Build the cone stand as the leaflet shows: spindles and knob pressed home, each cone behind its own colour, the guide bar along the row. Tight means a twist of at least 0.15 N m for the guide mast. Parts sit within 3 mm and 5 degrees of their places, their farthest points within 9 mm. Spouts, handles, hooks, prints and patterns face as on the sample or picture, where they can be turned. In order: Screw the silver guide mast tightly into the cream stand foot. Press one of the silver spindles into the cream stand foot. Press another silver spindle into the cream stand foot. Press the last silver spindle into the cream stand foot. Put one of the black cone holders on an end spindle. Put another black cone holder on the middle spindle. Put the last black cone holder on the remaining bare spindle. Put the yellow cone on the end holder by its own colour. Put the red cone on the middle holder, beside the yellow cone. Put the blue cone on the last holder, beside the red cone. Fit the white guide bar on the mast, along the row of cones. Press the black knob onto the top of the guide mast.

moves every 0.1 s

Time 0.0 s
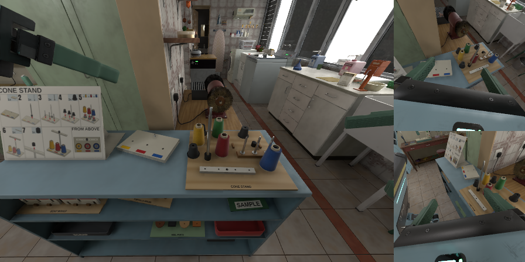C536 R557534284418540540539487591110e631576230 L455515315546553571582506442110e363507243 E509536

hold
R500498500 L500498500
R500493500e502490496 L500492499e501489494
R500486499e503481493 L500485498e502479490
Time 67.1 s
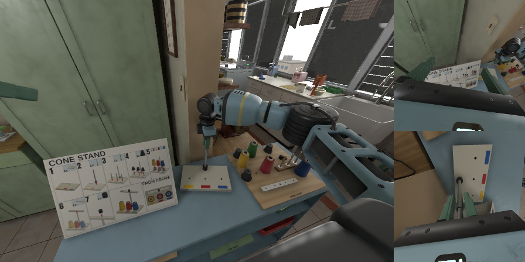C535 R513608371501600499526499403022e572548324 L414521310510554584599505484110e379496192 E483534

R500500500500447500500e500500500
R500499501500448501500
R500499500500448501500
R500501500501460500500
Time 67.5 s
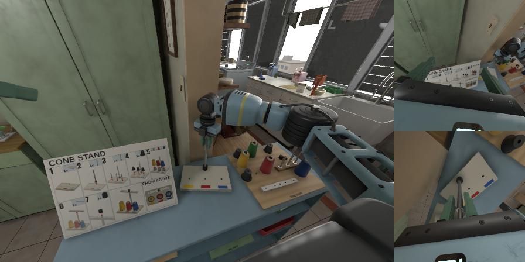C535 R513608371501600499582499443022e573549324 L414521310510554584599505484110e379496192 E483534

R500500500501481500500
R500500500500495500500
R500500500
R500500500500500500494
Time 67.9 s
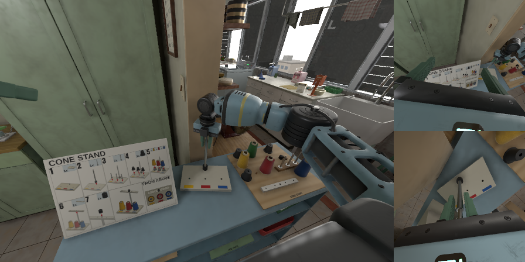C535 R513608371501600500591499458022e573549324 L414521310510554584599505484110e379496192 E483534

R500500500
R500500500500500500494
hold
R499500500500500500496
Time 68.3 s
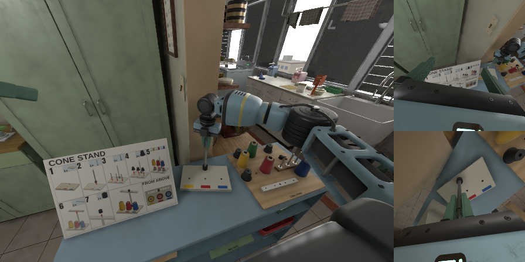C535 R513608371501600500591499458012e573549324 L414521310510554584599505484110e379496192 E483534

hold
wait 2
R499500500500512500500e499496500
R499500500500531500500
R499500500500545500500
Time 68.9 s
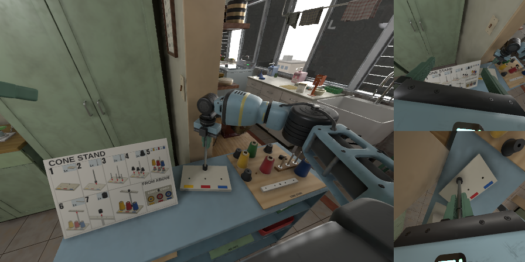C535 R513608371501600500584499446011e573548324 L414521310510554584599505484110e379496192 E483534

R499500500500550500500
R499500501500540500500e499497500
R499500501500520500500
hold
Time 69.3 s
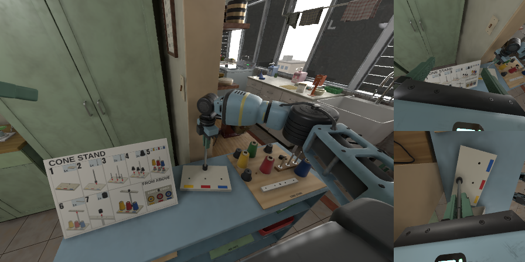C535 R513608371501600500538499407011e573548324 L414521310510554584599505484110e379496192 E483534

hold
R499500501500521500492
R499500501500542500500
R499500501500550500500e499498500
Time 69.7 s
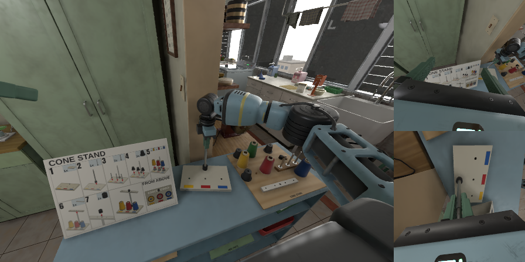C535 R512608370501600500509500400012e573548324 L414521310510554584599505484110e379496192 E483534

R500500501500547500500
R501500501500529500500
R501500501500511500500
hold
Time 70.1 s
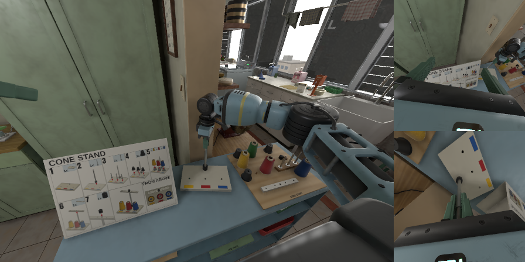C535 R512608371501600500465500406011e572547324 L414521310510554584599505484110e379496192 E483534

hold
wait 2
R501500501500501500519
hold
R500500500
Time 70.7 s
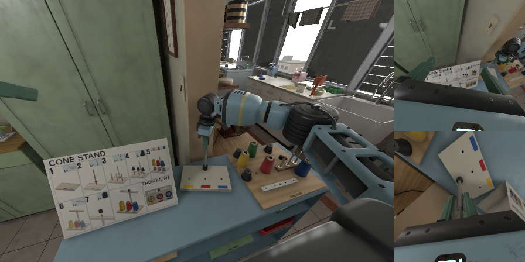C535 R513608371501600500464500407030e573548324 L414521310510554584599505484110e379496192 E483534

hold
hold
hold
hold
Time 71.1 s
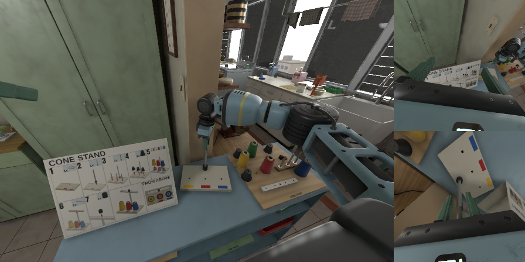C535 R512608371501600500464500407030e573547324 L414521310510554584599505484110e379496192 E483534

R500484500
R500467500
R501459499e501478497
R502462498500499500497
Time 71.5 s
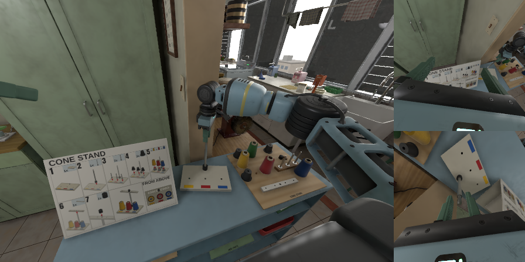C535 R513594371501600500464500407030e573542324 L414521310510553584599505484110e379496192 E483534

R507470496500497499500
R514482494499495498500
R522492492499492497500
R528498492499489495500
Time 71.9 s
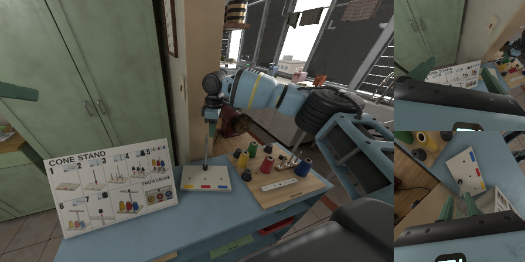C535 R518587368504600499471500404027e577538322 L414522310510554584599505484110e379496192 E483534

R533504493498487493500
R536508496498485491500
R537511499499484490500e518500495
R537512500500484490500e518499494
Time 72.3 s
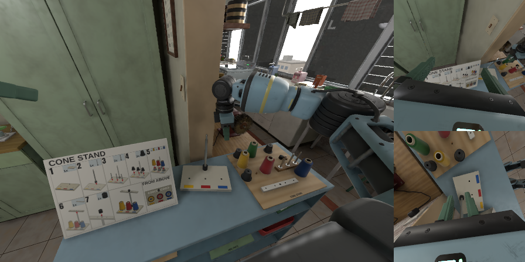C535 R536591366518598499496500400027e586538319 L414522310510554584599505484110e379496192 E483534

R536512501500485491500
R536511502501485491500
R535514503501485490500
R535513504502485490500
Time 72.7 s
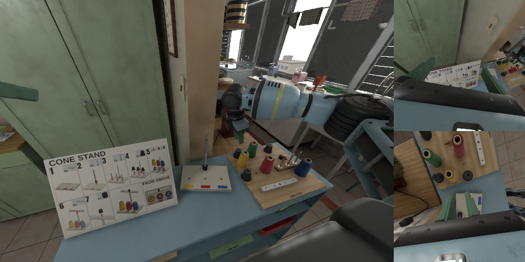C535 R551596366531595506520500402027e594540317 L414522310510554584599505484110e379496192 E483534

R535512504503484491500
R535512504503484491500e522501489
R534512504504485491500
R534512505504485491500
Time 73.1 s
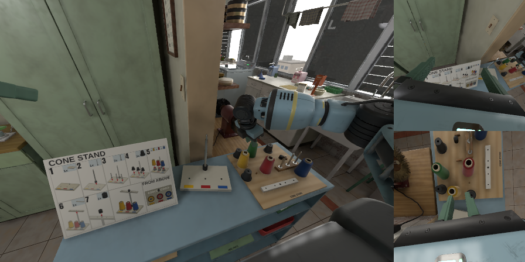C535 R567601368541589519542500409027e603541312 L414521309510554584599505484110e379496192 E483534

R534512505505485492500
R534513505505484492500
R534512505506484492500
R533512505506485493500
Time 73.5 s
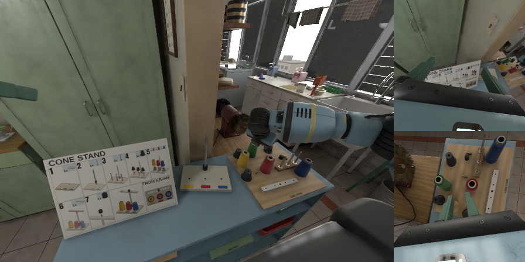C535 R582607370545582536563500422027e614544304 L414521309510553584599505484110e379496192 E483534

R533512505506485493500
R533512506507484493500e525507475
R533512506508484494500
R532512505508485495500
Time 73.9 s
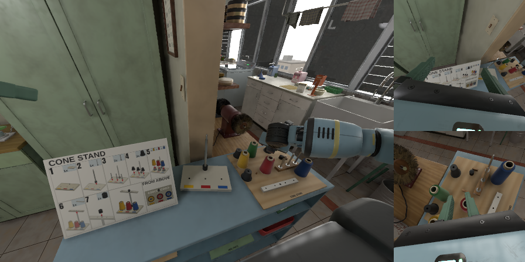C535 R597612372542573554580500440027e625548293 L414521310510553584599505484110e379496192 E483534

R532512505508485495500
R532512505508484495500
R532511505508484496500
R531511505508485497500
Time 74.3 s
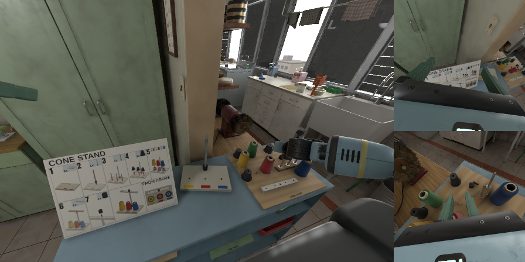C535 R609617373533564569591499458027e634553279 L414521310510554584599505484110e379496192 E483534

R526509504508487498500
R519508502506490498500
R510504501503494499500
R503501501
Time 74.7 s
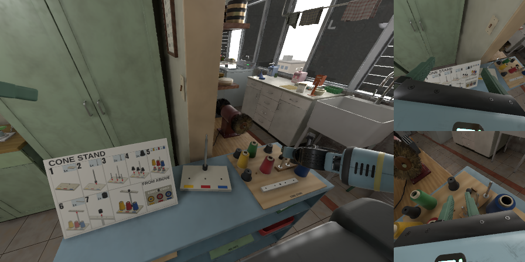C535 R617620374523557579596499472027e638555270 L414521310510554584599505484110e379496192 E483534

hold
hold
R500511499
R500522498
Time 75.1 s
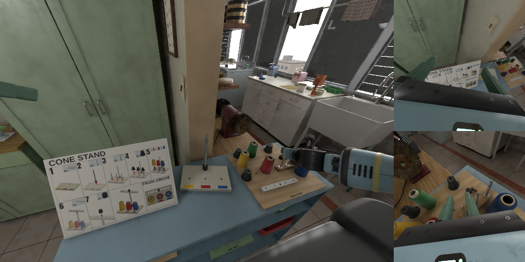C535 R618624374523557579596499472027e638556271 L414521310510553584599505484110e379496192 E483534

R500526498
R500524499
R500522499
R500518499
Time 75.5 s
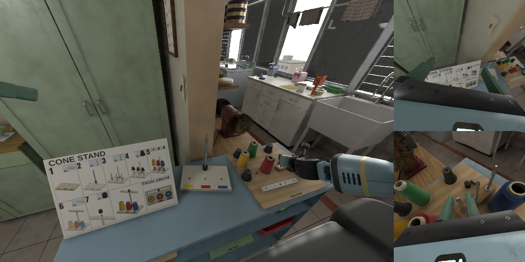C535 R618634374523557579596499472027e636556276 L414521310510554584599505484110e379496192 E483534

R500510500
hold
hold
R500500500500500500473
hold
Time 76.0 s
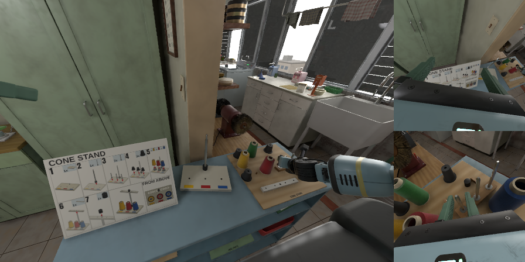C535 R618635374523557579596499472027e635557277 L414521310510554584599505484110e379496192 E483534

hold
hold
hold
hold
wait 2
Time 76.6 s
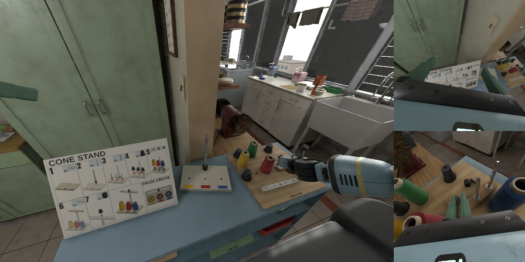C535 R618635374523557579596499472007e635557277 L414521310510554584599505484110e379496192 E483534

R500487500
R499475499
R496473494500499500500
R492479488499497500500
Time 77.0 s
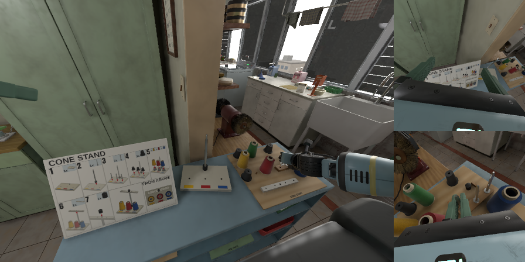C535 R617627373523558579596499473007e637556272 L414521310510553584599505484110e379496192 E483534

R484484482499495501500
R475490475498494501500
R466495471498492500500
R458499470498490500500
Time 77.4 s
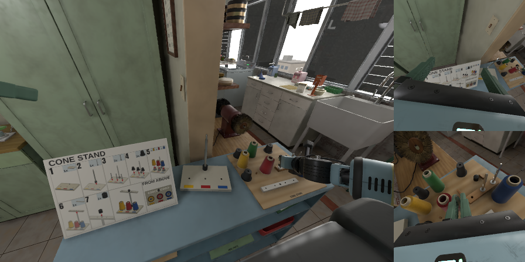C535 R606622363515560579598499482007e640556264 L414521310510554584599505484110e379496192 E483534

R453501474499489500500
R450502480499489500500
R448502485499490500500
R447502488499490500500
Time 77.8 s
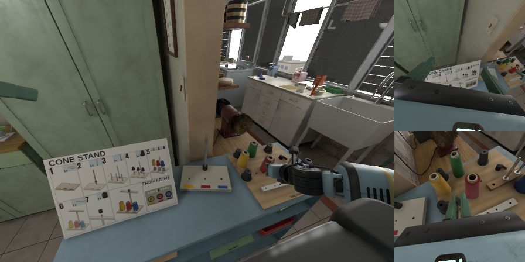C535 R584623354502561579600499498007e639556269 L414521310510554584599505484110e379496192 E483534

R446502491499489500500
R446502493500490500500e484500536
R447500496500490500500e478500539
R446499499500490501500e475500539
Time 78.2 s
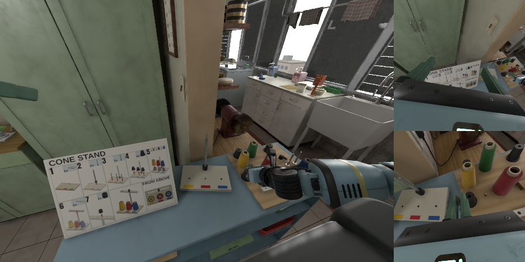C535 R558623351488561578599499515007e631556284 L414522310510554584599505484110e379496192 E483534

R446500501501491501500e471501540
R446498503501491500500
R446498504501491500500
R447497505501491501500
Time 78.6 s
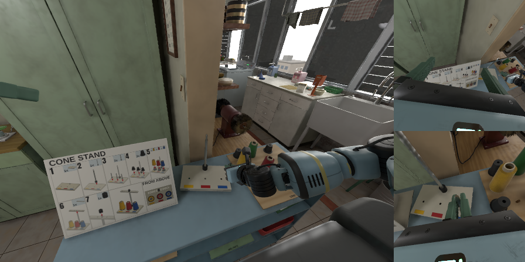C535 R537623353479560577596499527007e617557302 L414522310510554584599505484110e379496192 E483534

R447497505501491501500
R447498505501491500500e461500528
R447498506501491500500e460499525
R447499507501491501500e461500521
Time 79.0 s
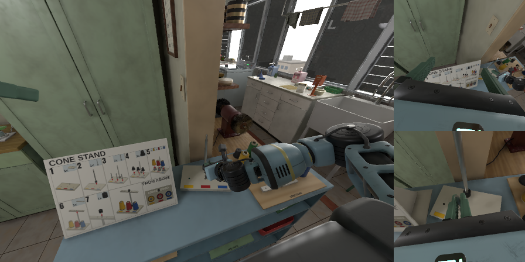C535 R510622357467559574591499541007e601558314 L414522310510554584599505484110e379496192 E483534

R449501506501491501500e461502518
R452504505501492501500
R463508504501494501500
R475513503501495500500
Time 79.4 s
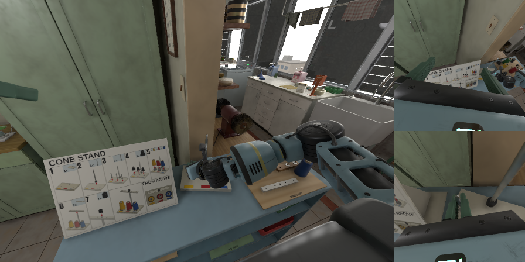C535 R492625359459557571586499551007e585560321 L414522310510554584599505484110e379496192 E483534

R487518501
R495520500500499500500
R499514500
hold
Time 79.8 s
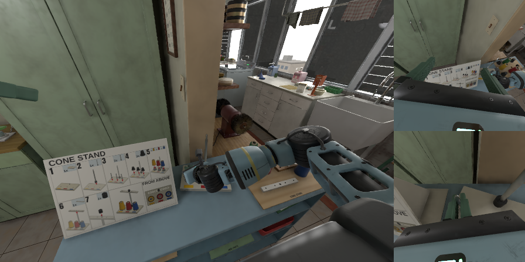C535 R489632359457557570585499553007e581565321 L414522310510554584599505484110e379496192 E483534

hold
R500499500
R500500500
R500503500
R500506500
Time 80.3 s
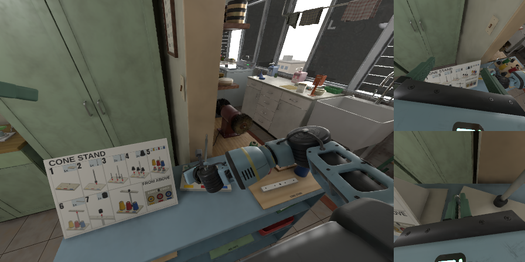C535 R489632359457557570585499553007e581565321 L414522310510554584599505484110e379496192 E483534

R500507500
R500507500
R501509499
R500512500
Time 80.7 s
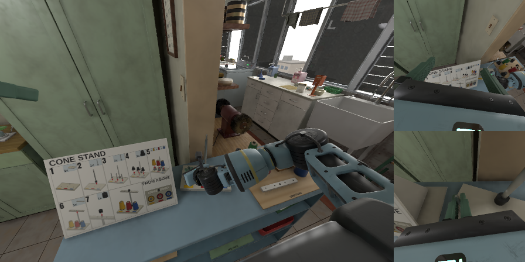C535 R489636359457557570585499553007e580567321 L414522310510554584599505484110e379496192 E483534

R499508501
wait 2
R500503500
hold
R501507500499500499500
R501511499498500499500
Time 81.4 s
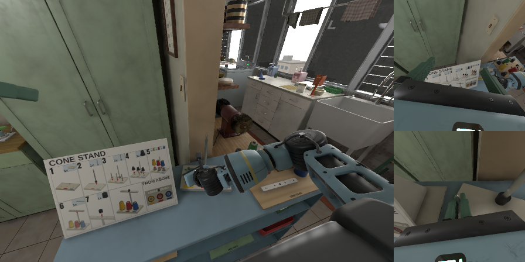C535 R489636360457557570585499553007e580568321 L414522310510553584599505484110e379496192 E483534

R502515498497500499500
R503519498497500498500
R503523497496500498500
R503525497495500497500
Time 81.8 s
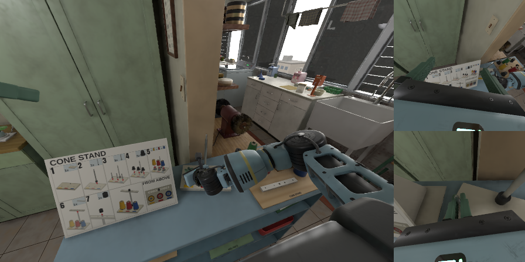C535 R489637360457557570585499553007e580568322 L414522310510553584599505484110e378496193 E483534

R504526497
hold
hold
hold
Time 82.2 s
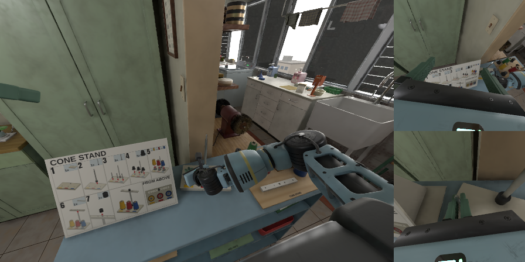C535 R489637360458557570585499553007e580568322 L414522310510554584599505484110e378496194 E483534

R503519497496500498500
R501512498498500499500
R500504499499500499500
R500498500500500500500
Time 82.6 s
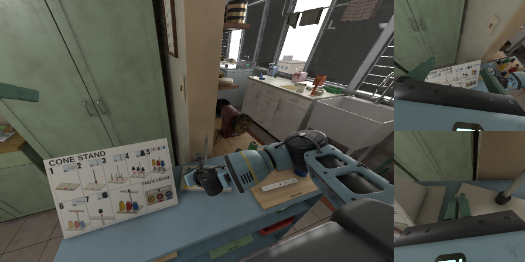C535 R489636359458557570585499552007e580568321 L414522310510554584599505484110e379496192 E483534

R499497500
hold
hold
hold
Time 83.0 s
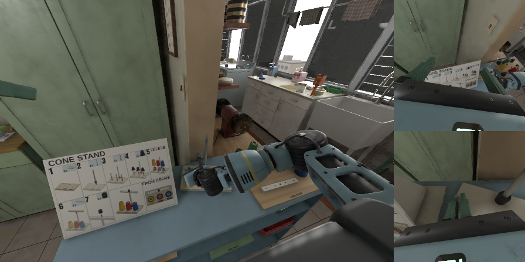C535 R489636359458557570585499552007e580568321 L414521309510553584599506484110e379496191 E483534

R499498500
R500500500500500500517
Re498497501
hold
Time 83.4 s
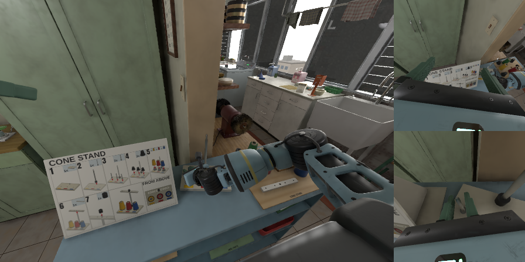C535 R489636360457557570585499552024e580567321 L414521309510553584599505484110e379496192 E483534

hold
hold
hold
hold
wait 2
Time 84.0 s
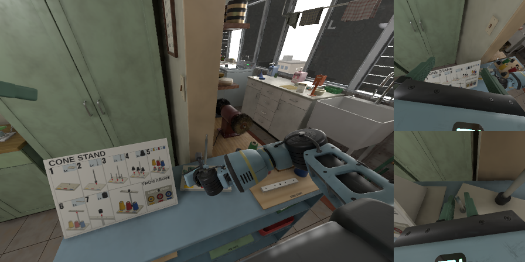C535 R489636359458557570585499552024e580567321 L414521309510553584599505484110e379496192 E483534

R500502500
hold
hold
hold
R500485500
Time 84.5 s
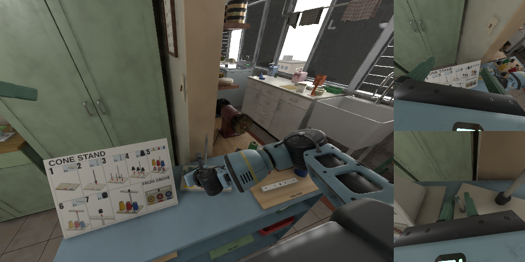C535 R489636359458557570585499552024e580568321 L414521309510553584599505484110e379496192 E483534

R501470500500500500504
R505466501500501500500
R511472501500503500500
R521477502500505500500
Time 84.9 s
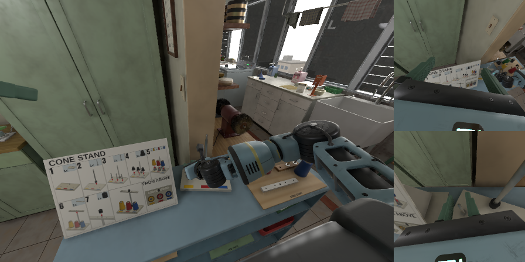C535 R491625359458557571586499551028e584560321 L414521310510553584599505484110e379496192 E483534

R532483503500507500500
R545487505500510500500
R553490507500512500500e535491485
R556494507500513500500
